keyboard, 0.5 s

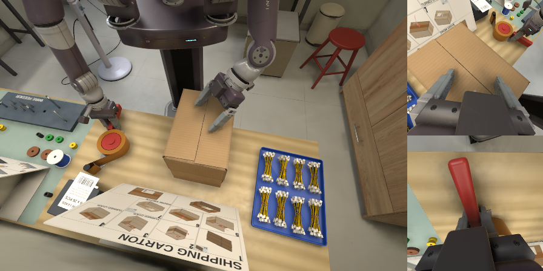R -383 660 405, 6 98 -19, 100 -6 -2, 27. L 3 468 330, -58 77 -27, -41 1 91, 94. Base. Camera 680, -1 88 48, 100 1 0

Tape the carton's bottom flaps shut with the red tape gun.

R> a2 r4 s1 l9 x10 L> d1
